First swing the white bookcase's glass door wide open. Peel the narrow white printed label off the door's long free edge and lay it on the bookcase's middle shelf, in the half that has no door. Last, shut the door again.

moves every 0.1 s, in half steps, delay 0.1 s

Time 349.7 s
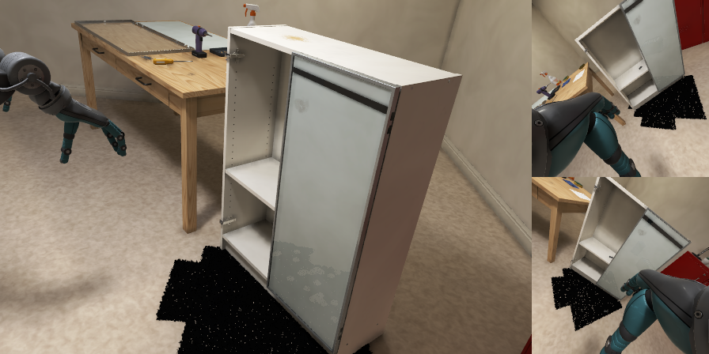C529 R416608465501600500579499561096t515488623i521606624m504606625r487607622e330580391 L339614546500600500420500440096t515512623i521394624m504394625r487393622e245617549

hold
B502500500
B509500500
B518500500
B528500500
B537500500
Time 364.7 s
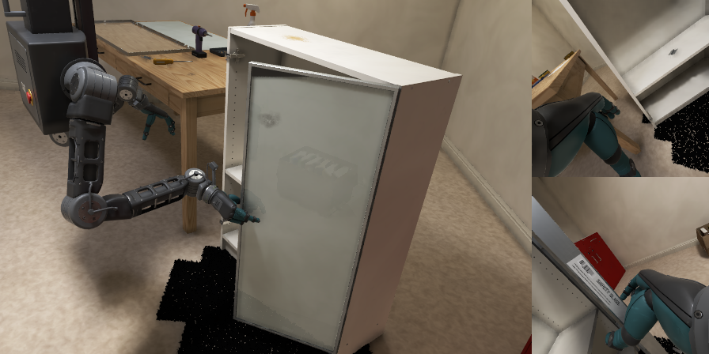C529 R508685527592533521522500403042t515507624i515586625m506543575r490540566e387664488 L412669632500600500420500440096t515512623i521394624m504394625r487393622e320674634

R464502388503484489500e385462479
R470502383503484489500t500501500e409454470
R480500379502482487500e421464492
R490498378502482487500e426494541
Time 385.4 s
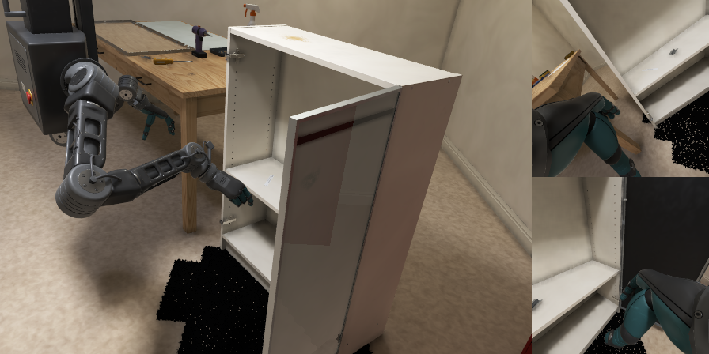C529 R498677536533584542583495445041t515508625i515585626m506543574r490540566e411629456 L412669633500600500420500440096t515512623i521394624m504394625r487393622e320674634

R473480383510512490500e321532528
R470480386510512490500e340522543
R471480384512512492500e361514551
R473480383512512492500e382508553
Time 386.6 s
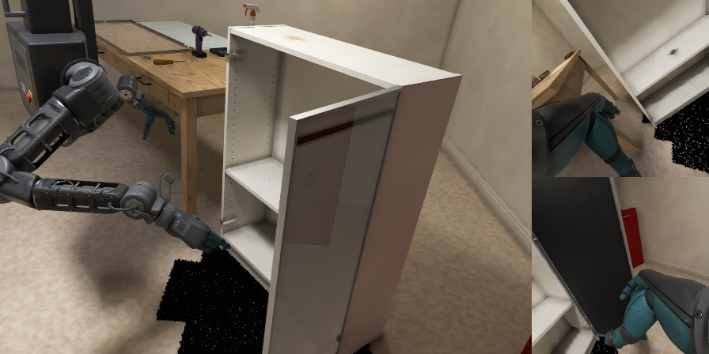C529 R490665464557565550567498426041t515508625i515585626m506543574r490540566e355637472 L412668633500600500420500440096t515512623i521394624m504394625r487393622e320674634

R553502396509508495500e567538490
R556502399506508495500e579548497
R557504403506506495500e584544496
R564502416504506496500e586520480
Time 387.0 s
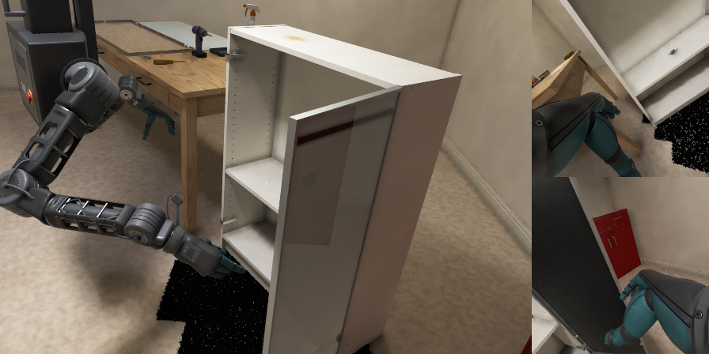C529 R501666444562560551564500423041t515508625i515585626m506543574r490540566e370646470 L412669633500600500420500440096t515512623i521394624m504394625r487393622e320674634

R570500426e586498469
R564500443e573492473
R547502462500502500500
R525502482
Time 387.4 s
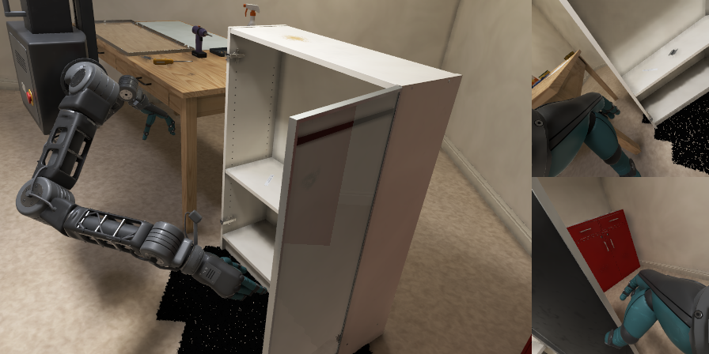C529 R513665432563559551563500422041t515508625i515585626m506543574r490540566e382645466 L412668633500600500420500440096t515512623i521394624m504394625r487393622e320674634

R507502496
hold
hold
hold
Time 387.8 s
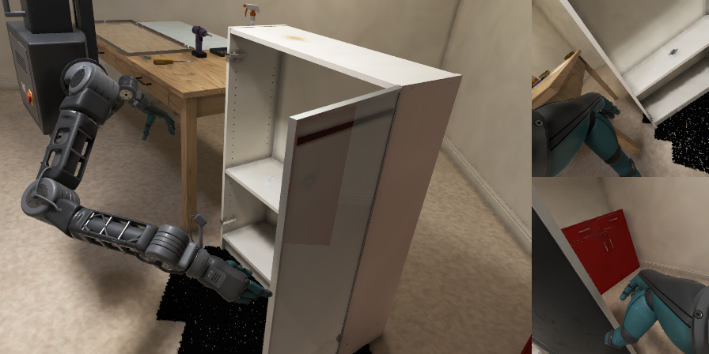C529 R515665431563559550562500422041t515508625i515585626m506543574r490540566e386645465 L412668633500600500420500440096t515512623i521394624m504394625r487393622e320674634

R511500509
R523502519500498500500
R540500531
R548500540500498500500
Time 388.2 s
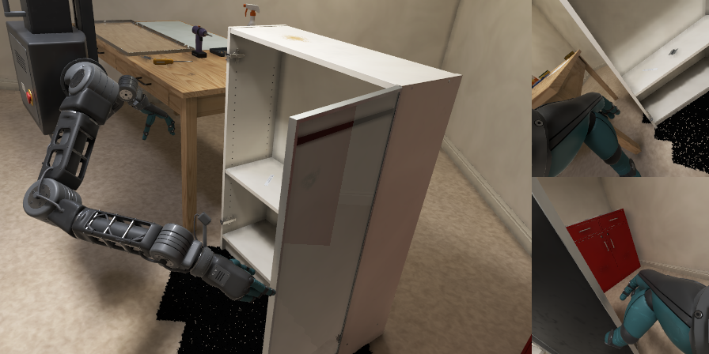C529 R519666434563559551563500422041t515508625i515585626m506543574r490540566e389645465 L412668633500600500420500440096t515512623i521394624m504394625r487393622e320674634

R538498547
R515500549
R489500546500504500500
R470502544500506500500
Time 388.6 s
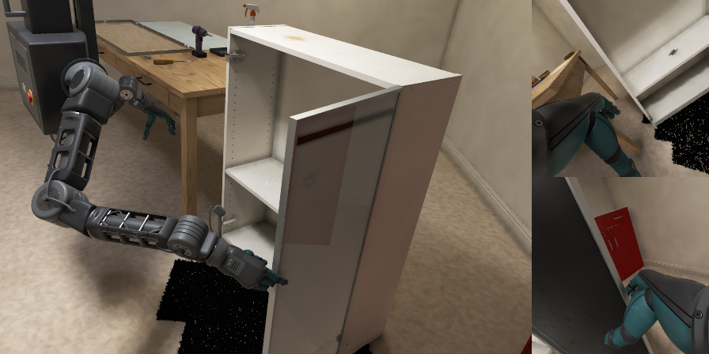C529 R523665443563559550562500422042t515508625i515587626m506543574r490540566e390647467 L412668633500600500420500440096t515512623i521394624m504394625r487393622e320674634

R460500545501506499500
R459502547501506499500
R459502552501506499500e452522537
R457500559500508500500e452526545
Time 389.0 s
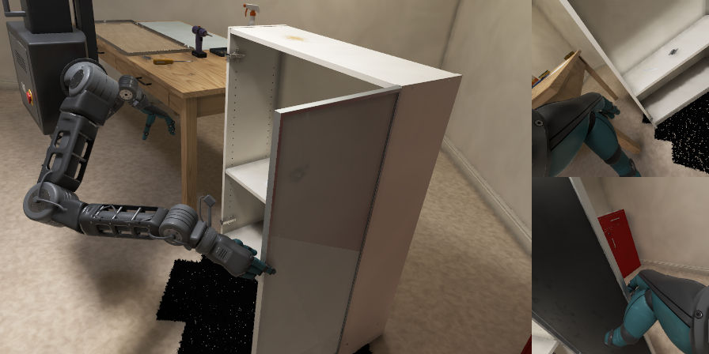C529 R515666453566558548559500419042t515508625i515586626m506543574r490540566e381652473 L412668633500600500420500440096t515512623i521394624m504394625r487393622e320674634

R452500575501510499500e450536561
R450502587501512499500e452544580
R451502600501512499500
R454500606501514499500i500498499
